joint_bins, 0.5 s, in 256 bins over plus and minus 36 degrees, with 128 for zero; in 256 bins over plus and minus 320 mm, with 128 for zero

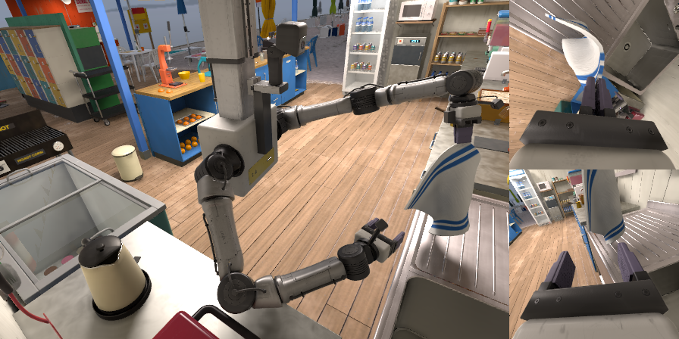R joints 44 41 -49 100 126 -28 -65, 578 -98 1084, 35 93 0, 93 -35 0, 70. L joints 106 18 -81 41 96 -93 -134, 720 187 1293, 24 -23 -94, 31 -90 30, 4. Torso joints 376. Base. Camera 574 -806 1712, -46 71 -53, 86 51 -7

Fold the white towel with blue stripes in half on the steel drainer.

128 128 128 128 128 128 128 191 128 128 128 128 128 128 128 2 128 128 128 128
